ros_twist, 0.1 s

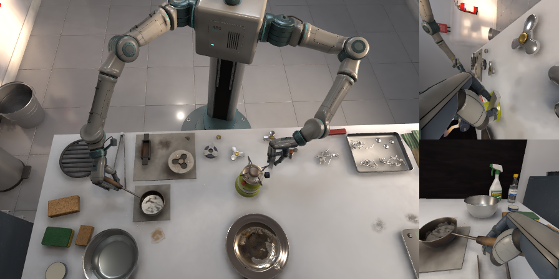R 754 -283 817, 18 59 -79, 98 -12 13, 0, tips 15 39 121, 20 57 121, 5 44 121, -12 48 120, -28 51 106. L 500 297 820, 67 -10 -74, 14 99 -1, 0, tips 15 -32 121, 17 -61 122, 7 -32 70, -8 -29 64, -17 -30 56. Camera 1012 108 1879, -46 -7 -89, -23 97 4

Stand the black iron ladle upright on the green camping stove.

right_twist: {linear: {x: -0.002, y: 0.000, z: 0.115}, angular: {x: 0.09, y: -0.03, z: 0.00}}
right_gripper: {position: 0.000}
right_thumb: {thumb_x: 0.015, thumb_y: 0.033, thumb_z: -0.031}
right_index: {index_x: 0.001, index_y: -0.028, index_z: -0.010}
right_middle: {middle_x: 0.000, middle_y: 0.000, middle_z: 0.000}
right_ring: {ring_x: 0.000, ring_y: 0.000, ring_z: 0.000}
right_little: {little_x: 0.000, little_y: 0.000, little_z: 0.000}
left_twist: {linear: {x: 0.000, y: 0.000, z: 0.000}, angular: {x: 0.00, y: 0.00, z: 0.00}}
left_gripper: {position: 0.000}
left_thumb: {thumb_x: 0.000, thumb_y: 0.000, thumb_z: 0.000}
left_index: {index_x: 0.000, index_y: 0.000, index_z: 0.000}
left_middle: {middle_x: 0.000, middle_y: 0.000, middle_z: 0.000}
left_ring: {ring_x: 0.000, ring_y: 0.000, ring_z: 0.000}
left_little: {little_x: 0.000, little_y: 0.000, little_z: 0.000}
